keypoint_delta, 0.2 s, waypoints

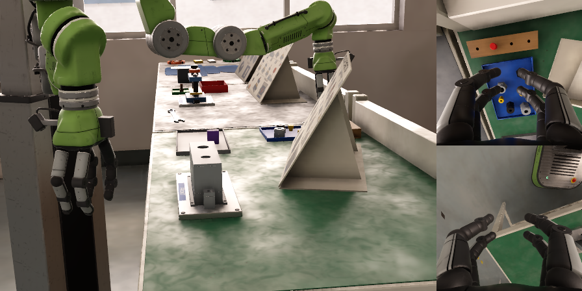R -217 302 875, 0 100 1, 26 -1 96, 52, tips 18 -34 147, 18 34 146, -18 34 147, -18 -33 146. L 323 308 1745, 8 100 -2, -10 -2 -99, 28, tips 18 22 146, 18 -22 146, -18 -22 147, -18 22 147. Base. Camera 412, -1 24 97, 100 3 0

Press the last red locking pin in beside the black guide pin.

R500500500501500505499500496i500500501m500500500r500500500 L531523519507500501501498511t500500500i500500500m500500500r500499500 B500500500
